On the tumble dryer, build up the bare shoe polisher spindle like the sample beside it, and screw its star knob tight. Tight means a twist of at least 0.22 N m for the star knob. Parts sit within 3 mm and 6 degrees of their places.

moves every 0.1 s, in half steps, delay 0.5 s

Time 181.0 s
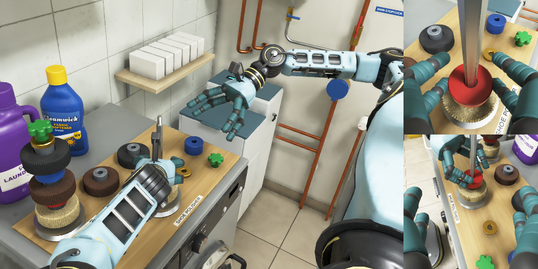C535 R514617434433550445437500577112t519435631i519565631m481565631r481435631e627586452 L485639413502550587600500498048t519532631i519468631m481467631r481533631e473589292

Lt500511500i500489501m500514497r500487497
Lm500512498r500489498
Li500490500m500511498r500490498
Lm500509498r500491498
Lm500507499r500493499
Lm500505499r500494499
Lm500503499r500496499
Lm500502500r500498500
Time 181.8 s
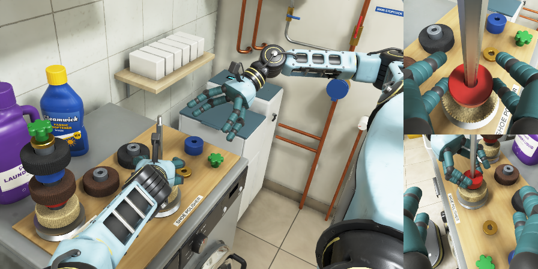C535 R514617434433550445437500577112t519435631i519565631m481565631r481435631e627586452 L485640413502550587600500498061t519539631i519462631m481467631r481534631e473589293

Lm500500499r500499500
Lm500499500r500501500
Lm500497500r500502500
Lm500496500r500503500
Lm500494501r500505501
Lm500494500r500506500
Lr500505500
Lm500497500
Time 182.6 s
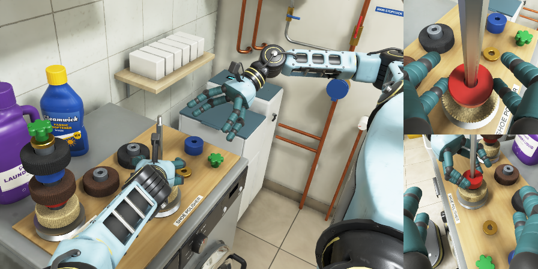C535 R514617434433550445437500577112t519435631i519565631m481565631r481435631e627586452 L485640413502550587600500498070t519543631i519457631m481464631r481536631e473589293

Lr500502500
hold
hold
R480506501500502500500t500499500m500501500r500499500 L501488476
R455514504500504500500e455546507 L500476453500498500500
R424526505500506500500 L495464424500494500500
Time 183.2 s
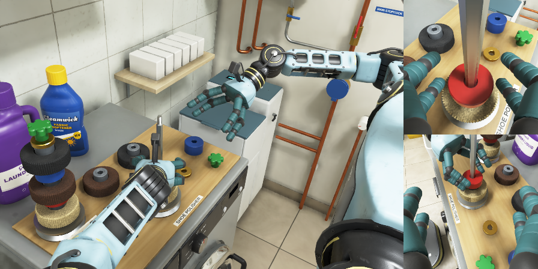C535 R514617434433550445437500577112t519435631i519565631m481565631r481435631e627586452 L485640413502550587600500498070t519543631i519457631m481457631r481542631e473590293

R403532508501508499500 L488458404500488500500e502480404
R388538508501510499500 L479460390500480500500e510486389
R384540510501512499500 L469464386500472500500e520494385
R383542508501512501500 L458472387500468500500e529496387
R381540507501512501500 L447476390500468500500e535488396
R381542504501514501500 L441478396500472500500
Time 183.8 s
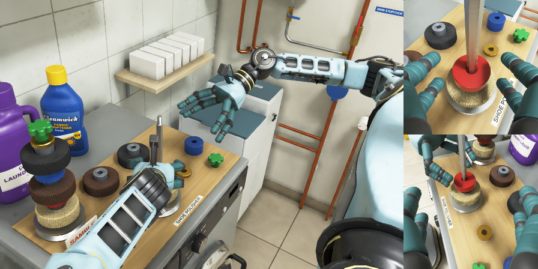C535 R506620435432550446438500579112t519434631i519565631m481566631r481434631e621592452 L484636405500550587600500500070t519543631i519457631m481457631r481543631e473588286

R381542498503516500500 L440482403500476500500
R385542486503520500500 L446486417500480500500
R390542471503524500500 L458488434500484500500
R405540452503528500500 L476492458
R422534440501530501500 L491494481
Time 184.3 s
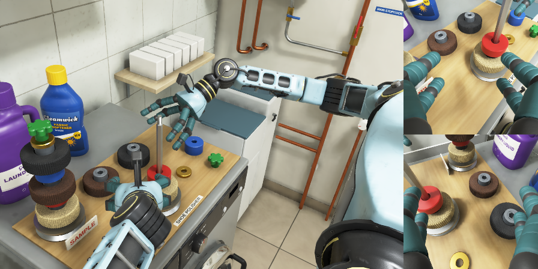C535 R481629438428550451444501583112t519434631i519565631m481566631r481434631e598605451 L475629381482550585598500520070t519543631i519457631m481457631r481543631e477586262

R446530441501526501500
R464524450500520503500
R482516469
hold
R501502496500502500500
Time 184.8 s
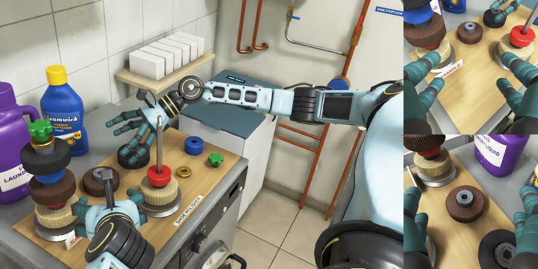C535 R457638432422551463457500590112t519434631i519565631m481566631r481434631e577609444 L465626367472550582595500532070t519543631i519457631m481457631r481543631e485583247

hold
hold
hold
hold
hold
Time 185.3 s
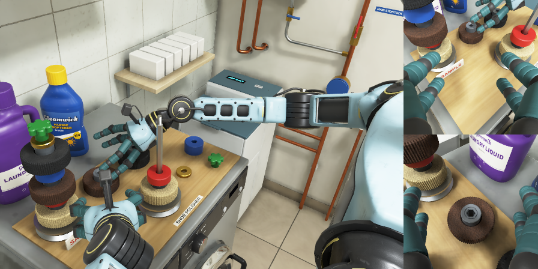C535 R450642425418550471467500594112t519434631i519565631m481566631r481434631e572611440 L465626366472550582595500532070t519543631i519457631m481457631r481543631e486583246

L503500503
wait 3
R497516500 L503498500
R491536497t500505500i500495500m500495500r500505500
R486552495
R484556493r500505500
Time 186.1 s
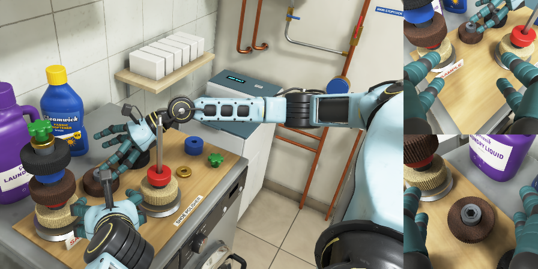C535 R450642425418550472467500594112t519434631i519565631m481566631r481434631e572611441 L465626367472550582595500532070t519543631i519457631m481457631r481543631e485583247

R484554493i500499500m500499500r500501500
R487548493t500504501i500493502m500494502r500507502
R491536495t500502500i500499500m500498500r500501500
R494524497t500504501i500493502m500493502r500507502
R497514497t500508502i500487502m500487502r500513502
Rt500501500i500498500m500499500r500502500
